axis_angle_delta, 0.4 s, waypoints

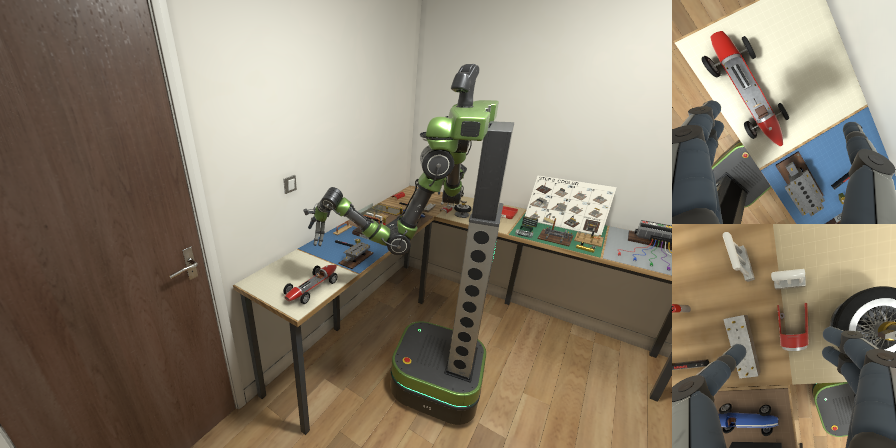R 191 -787 924, 2 -24 -97, -97 23 -8, 83, tips 0 -50 145, 12 49 147, -12 50 146. L 589 335 1053, 29 13 -95, 69 -71 11, 126, tips 0 75 145, 12 -74 147, -12 -74 147. Base. Camera -182 1573 1786, 42 -80 -42, -89 -46 -3

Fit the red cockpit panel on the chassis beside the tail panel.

right position: -0.2 0.2 -3.7; rotation: 0.95 0.31 -0.03 6.8; gripper: 8.3; thumb: 0.0 0.0 0.0; index: 0.0 0.0 0.0; middle: 0.0 0.0 0.0
left position: 0.0 0.0 0.0; rotation: -0.68 0.72 0.13 0.1
base: 0.0 0.0 0.0
